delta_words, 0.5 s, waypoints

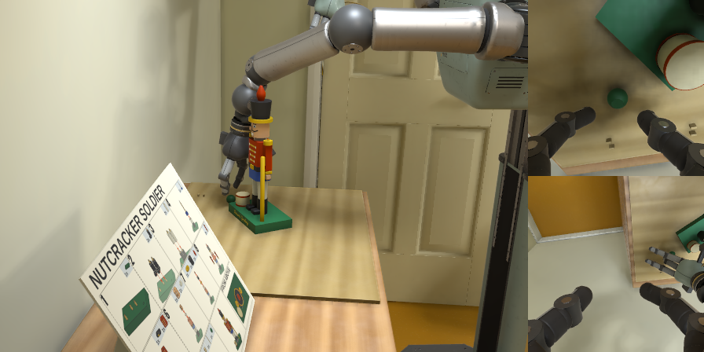R 147 204 1668, -24 97 4, -15 0 -99, 44, tips 0 -32 145, 23 103 129, 0 30 146, -23 102 130. L -74 534 1491, -17 98 8, -44 0 -90, 39, tips 0 30 145, 23 -103 129, 0 -27 147, -23 -102 130. Base. Camera 590, 1 32 95, 100 -2 0

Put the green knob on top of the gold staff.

R right 0 close 1t500500500i500500500m500500500r500501499 L left 1 down 28 near 1 close 5t500497500i500501500m500504499r500500499 B500500500
